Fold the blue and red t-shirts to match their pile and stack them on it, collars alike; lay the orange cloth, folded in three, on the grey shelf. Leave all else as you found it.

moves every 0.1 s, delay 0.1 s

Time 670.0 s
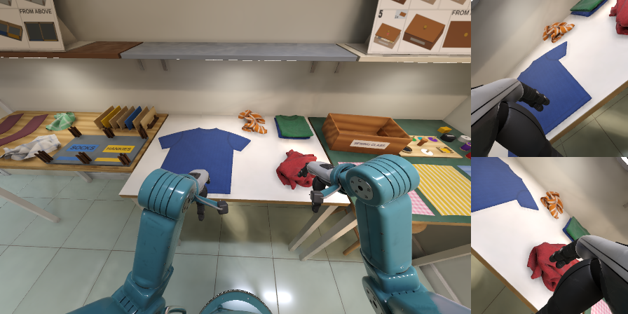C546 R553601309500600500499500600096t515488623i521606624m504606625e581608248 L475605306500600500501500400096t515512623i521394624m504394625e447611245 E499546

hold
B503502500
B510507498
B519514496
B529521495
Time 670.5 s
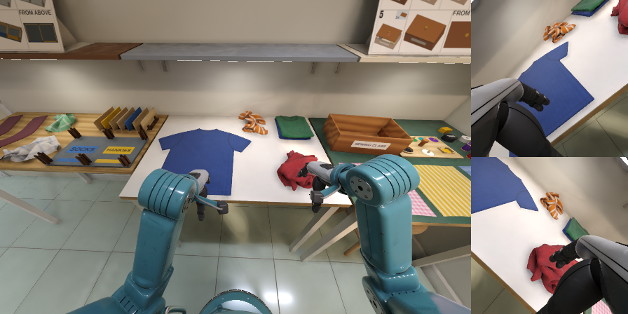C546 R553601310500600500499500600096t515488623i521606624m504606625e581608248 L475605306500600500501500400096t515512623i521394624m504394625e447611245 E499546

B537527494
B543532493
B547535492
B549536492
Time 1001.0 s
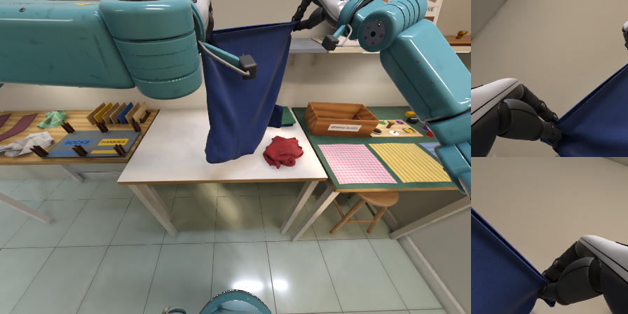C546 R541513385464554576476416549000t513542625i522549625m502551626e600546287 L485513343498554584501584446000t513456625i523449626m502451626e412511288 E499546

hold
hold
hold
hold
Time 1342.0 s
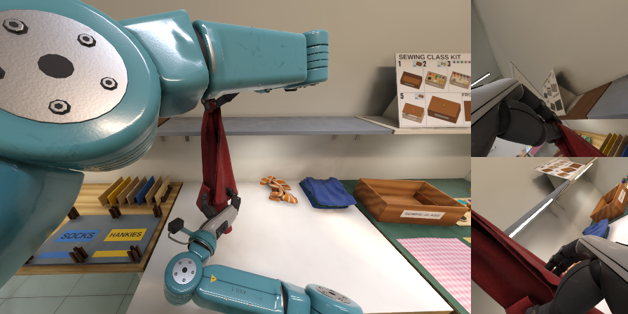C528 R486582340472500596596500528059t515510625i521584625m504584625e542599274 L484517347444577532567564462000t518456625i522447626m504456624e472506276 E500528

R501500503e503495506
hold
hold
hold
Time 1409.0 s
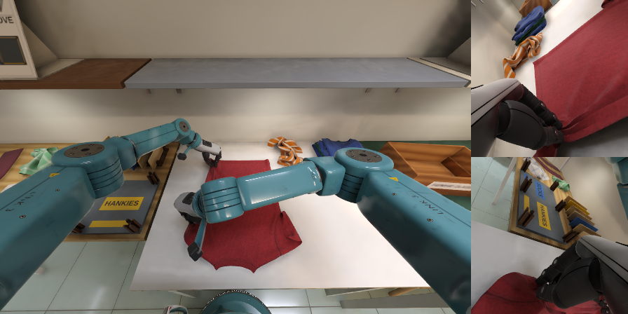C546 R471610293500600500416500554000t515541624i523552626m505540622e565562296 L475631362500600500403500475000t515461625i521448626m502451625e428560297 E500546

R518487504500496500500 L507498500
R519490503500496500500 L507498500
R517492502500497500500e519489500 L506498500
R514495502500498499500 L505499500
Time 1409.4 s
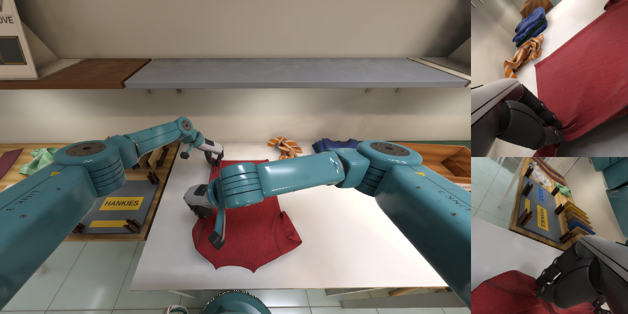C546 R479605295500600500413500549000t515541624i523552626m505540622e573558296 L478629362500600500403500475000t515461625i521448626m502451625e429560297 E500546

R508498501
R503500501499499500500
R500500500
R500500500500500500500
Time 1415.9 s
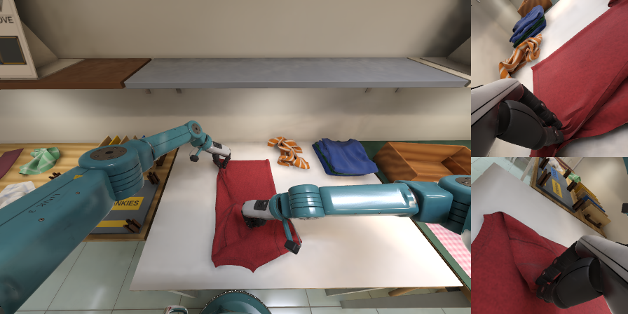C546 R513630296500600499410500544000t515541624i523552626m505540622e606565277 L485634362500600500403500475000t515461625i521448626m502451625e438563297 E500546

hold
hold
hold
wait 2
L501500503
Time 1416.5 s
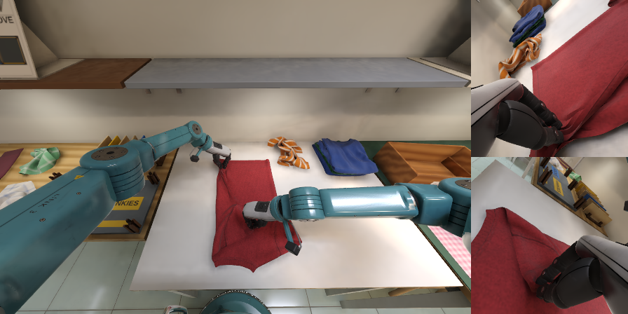C546 R514631296500600499410500544000t515541624i523552626m505540622e606566277 L485634362500600500403500475000t515461625i521448626m502451625e438563297 E500546

L503500505t503471486i498518491m502505496
L507500504t502490495i499501498m502494499e534501497
L508500502t500510499i500487500m501485501e537500495
L506500500t500515500i500484500m501482501e519500497
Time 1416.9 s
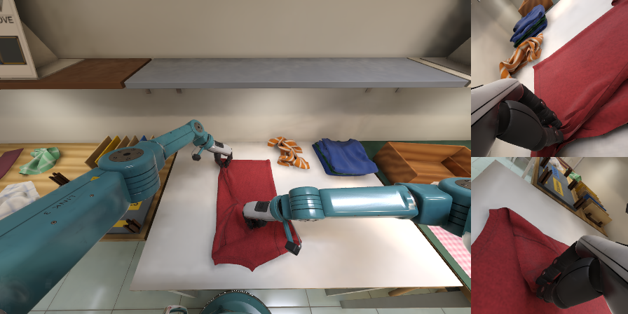C546 R514631296500600499410500544000t515541624i523552626m505540622e606566277 L487634364500600500403500475001t515461624i521444626m504445624e450563295 E500546

L503500500t500518500i500483499m500483501e498500500
Lt500511500i500491499m500492500
Lt500503500i500498500
Li500501500
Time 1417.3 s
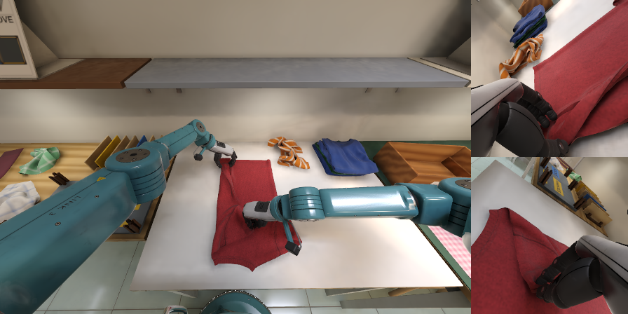C546 R514631296500600499410500544000t515541624i523552626m505540622e606565277 L488634364500600500403500475032t515477624i521429625m504430625e450563295 E500546

hold
Lt500499500i500501500
hold
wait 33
L499496500t500501500i500499500e482497503
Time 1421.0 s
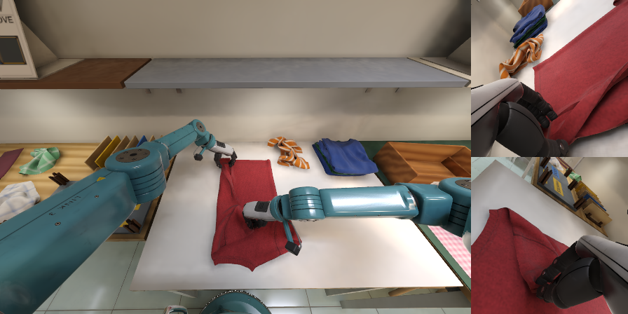C546 R514631296500600499410500544000t515541624i523552626m505540622e606565277 L488633364500600500403500475030t515476625i521431626m504431625e450563295 E500546

L499491499e467494504
L496487497e464491503
L494485497501500499500e466489503
L491487498505499497500e461491500
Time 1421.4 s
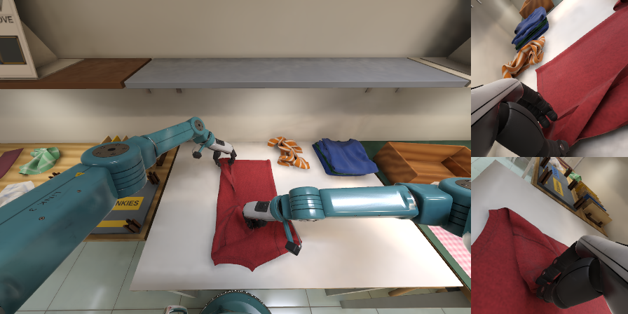C546 R514631296500600499410500544000t515541624i523552626m505540622e606565277 L487628363500600501403500475032t515477625i521430626m504431625e436559297 E500546

L488491499509499496500
L487494500511499495500
L488497500511499494500
L490498501510499494500
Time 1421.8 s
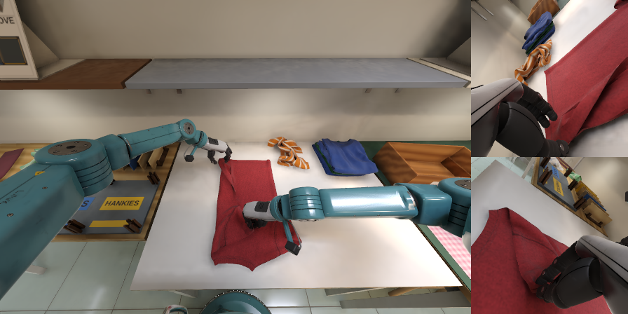C546 R514631296500600499410500544000t515541624i523552626m505540622e606566277 L482626364507599516404511474032t515477625i521430626m504431625e419559295 E500546

L490498502510499495500
R500499500501500500500 L490500502511499495500
L490500502511499495500
R500500500 L492500502509499496500m500499500
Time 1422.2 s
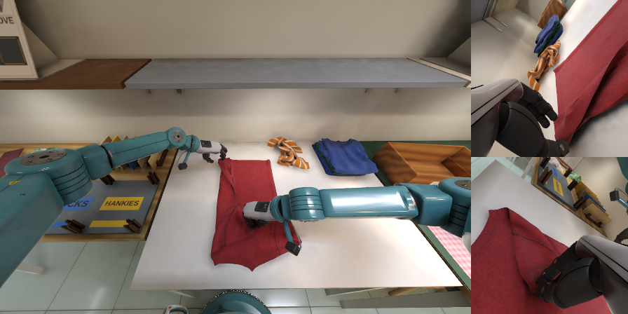C546 R514631296500600500410500544000t515541624i523552626m505540622e606566277 L478625365514594531406522475032t515477625i521430626m504431625e410562291 E500546

L494500501506499497500
hold
hold
hold
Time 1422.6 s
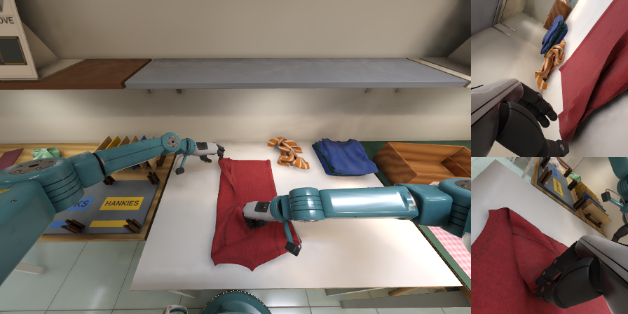C546 R514631296500600500410500544000t515541624i523552626m505540622e606566277 L476625366516592536407526475032t515477625i521430626m504430625e407564289 E500546

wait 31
R497495500
R494488499 L499499500499501501500
R490482499 L499497499498501502500
R487479498 L499496499497500502500
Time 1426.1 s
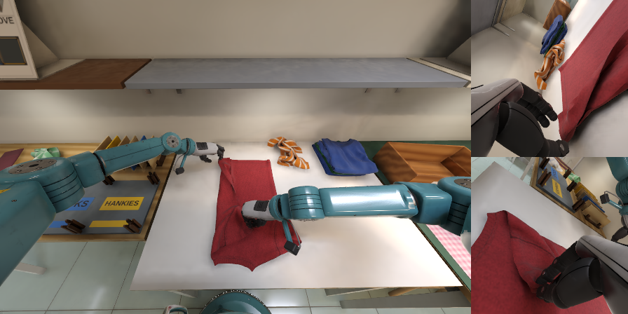C546 R512628296500600500410500544000t515541624i523552626m505540622e604565279 L476625366515592535406525476032t515477625i521430626m504430625e408563290 E500546

R485478499 L499496499497500502500
R484479499 L499497500497501502500
R483480499500501500500 L499498500
R482481498 L499498499498500501500
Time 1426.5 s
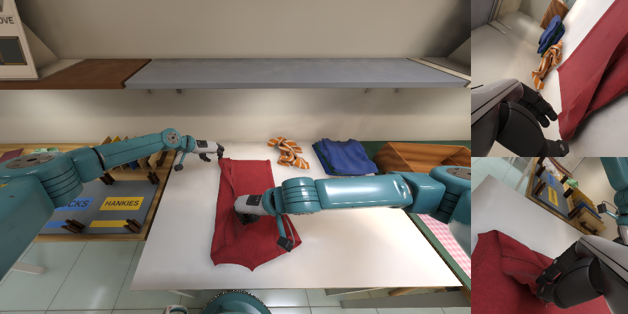C546 R505618296500600500410500545000t515541624i523552626m505540622e599562284 L476624365513594531405521475032t515477625i521430626m504430625e408561291 E500546

R480482498500501500500 L499497499498500501500
R479482499500502500500 L500497500498500501500
R478485499e477493515 L500499499
R477487498500502500500 L499499499499501501500
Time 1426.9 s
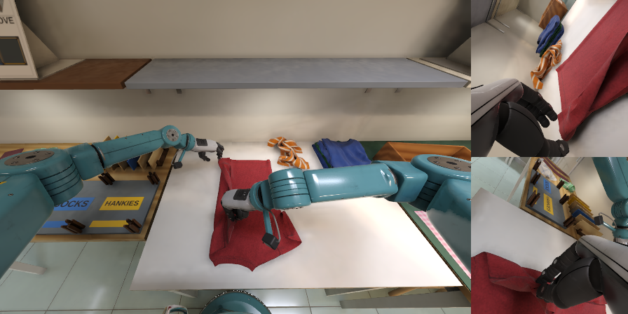C546 R497611295500600500412500547000t515541624i523552626m505540622e590560290 L475622365511595529405519475032t515477625i521430626m504430625e408559291 E500546

R476488497500502500500 L499498500498501502500
R475489498500502500500 L500497500e503492503
R475491498500503500500 L500498499498500501500
R475492497500503500500 L499498499498500501500
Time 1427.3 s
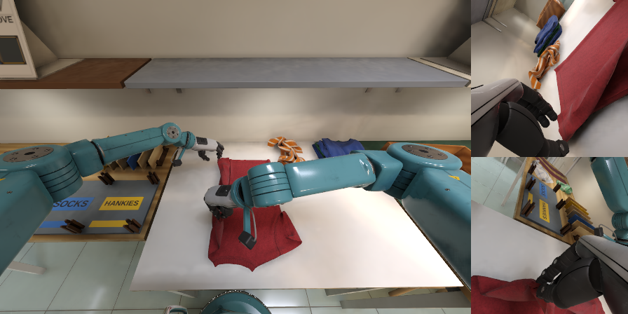C546 R486606294500600500413500549000t515541624i523552626m505540622e578559294 L475622364510596526405517475032t515477625i521430626m504430625e409557292 E500546

R474493496500502500500 L499498500
R475494496500502501500 L499498500499500501500
R480496497500502501500 L499499500499500501500
R486498498500502500500
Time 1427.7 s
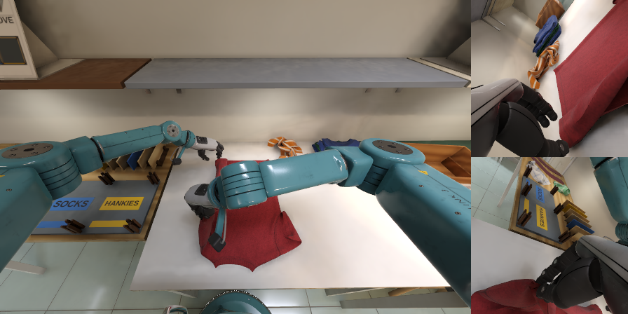C546 R476603293500600500415500553000t515541624i523552626m505540622e567559296 L475621364508597524404515475032t515477625i521430626m504430625e409556292 E500546

R493500499
hold
R500500500
hold
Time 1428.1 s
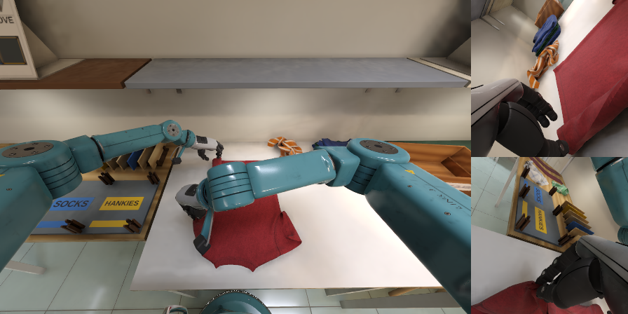C546 R473603292500600500416500554000t515541624i523552626m505540622e565559297 L475621364508597524404514475032t515477625i521430626m504430625e409556292 E500546

hold
hold
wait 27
R501500500
R504500500
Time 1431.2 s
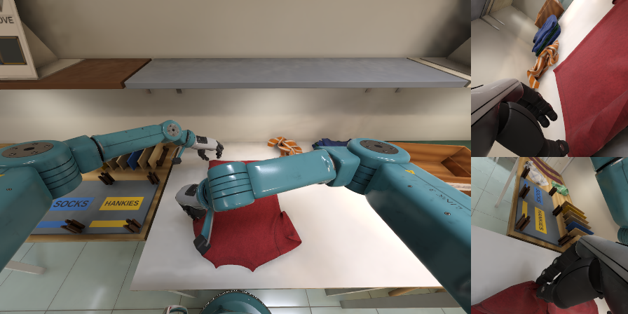C546 R473603292500600500416500554000t515541624i523552626m505540622e565559297 L475621364508597524404514475032t515477625i521430626m504430625e409556292 E500546

R507500500
R510501501500499500500
R513501501
R515501500500499500500
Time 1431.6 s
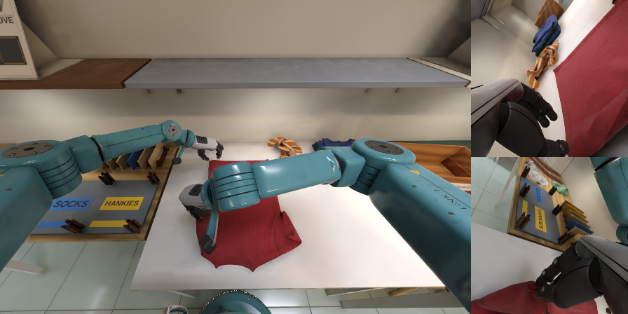C546 R476603293500600500415500553000t515541624i523552626m505540622e570559296 L475621364508597524404514475032t515477625i521430626m504430625e409556292 E500546

R515501501500498500500
R514501501e516496498
R513501501500499500500
R511500500
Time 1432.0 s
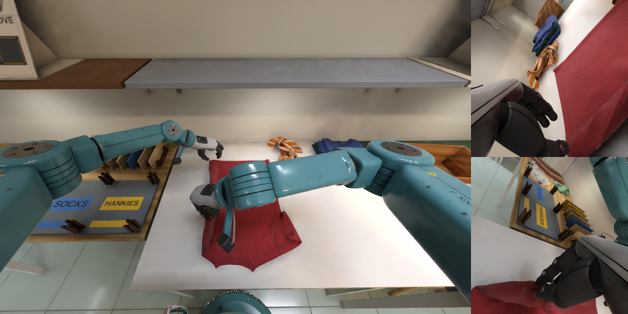C546 R483603293500600500414500551000t515541624i523552626m505540622e576558295 L475621364508597524404514475032t515477625i521430626m504430625e409556292 E500546

R508500500
R504500500
hold
hold
